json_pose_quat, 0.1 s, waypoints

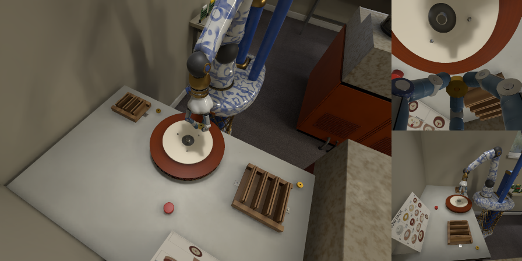R 409 64 222, 11 20 -97, -46 88 13, 20, tips 0 -17 145, 15 9 145, -16 9 145. Base. Camera 819 199 810, -53 -20 -82, -46 88 8
{"arm": {"position": [0.409, 0.064, 0.222], "rotation": [0.079, -0.228, 0.967, 0.086], "gripper": 0.020, "thumb": [0.000, -0.017, 0.145], "index": [0.015, 0.009, 0.145], "middle": [-0.016, 0.009, 0.145]}, "base": [0.000, 0.000, 0.000]}

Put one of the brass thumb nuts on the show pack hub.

{"arm": {"position": [0.455, 0.044, 0.146], "rotation": [0.017, -0.388, 0.921, 0.012], "gripper": 0.005, "thumb": [0.000, 0.005, 0.132], "index": [-0.012, -0.007, 0.125], "middle": [0.012, -0.007, 0.125]}}
